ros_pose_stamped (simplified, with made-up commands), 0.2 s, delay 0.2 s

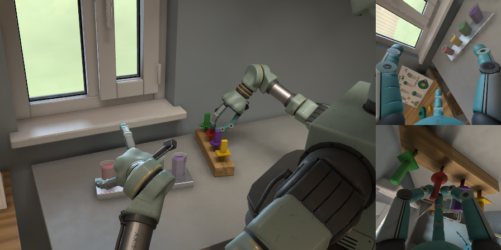R 593 -377 113, 37 47 -80, -78 62 0, 12, tips 0 -20 147, 11 6 146, -8 6 148. L 495 158 257, 77 -52 -37, -64 -64 -43, 142, tips 0 82 147, 71 -41 147, -71 -41 147. Base. Camera -60 692 759, 52 -72 -46, -79 -61 6
right_pose: {position: {x: 0.5928, y: -0.3765, z: 0.1131}, orientation: {x: -0.413, y: 0.854, z: 0.140, w: 0.284}}
right_gripper: {position: 0.0125}
right_thumb: {thumb_x: 0.0000, thumb_y: -0.0199, thumb_z: 0.1468}
right_index: {index_x: 0.0115, index_y: 0.0064, index_z: 0.1462}
right_middle: {middle_x: -0.0080, middle_y: 0.0056, middle_z: 0.1479}
left_pose: {position: {x: 0.4952, y: 0.1578, z: 0.2567}, orientation: {x: 0.711, y: -0.426, z: 0.558, w: 0.031}}
left_gripper: {position: 0.1421}
left_thumb: {thumb_x: 0.0000, thumb_y: 0.0820, thumb_z: 0.1466}
left_index: {index_x: 0.0711, index_y: -0.0411, index_z: 0.1465}
left_middle: {middle_x: -0.0711, middle_y: -0.0410, middle_z: 0.1465}
base: {forward: 0.0000, left: 0.0000, turn_left: 0.000}

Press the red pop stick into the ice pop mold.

right_pose: {position: {x: 0.5949, y: -0.3696, z: 0.1668}, orientation: {x: -0.413, y: 0.854, z: 0.140, w: 0.284}}
right_gripper: {position: 0.0412}
right_thumb: {thumb_x: 0.0000, thumb_y: 0.0181, thumb_z: 0.1190}
right_index: {index_x: -0.0295, index_y: -0.0172, index_z: 0.1031}
right_middle: {middle_x: 0.0331, middle_y: -0.0195, middle_z: 0.0989}
left_pose: {position: {x: 0.4952, y: 0.1577, z: 0.2568}, orientation: {x: 0.711, y: -0.426, z: 0.558, w: 0.031}}
base: {forward: 0.0001, left: -0.0001, turn_left: 0.000}
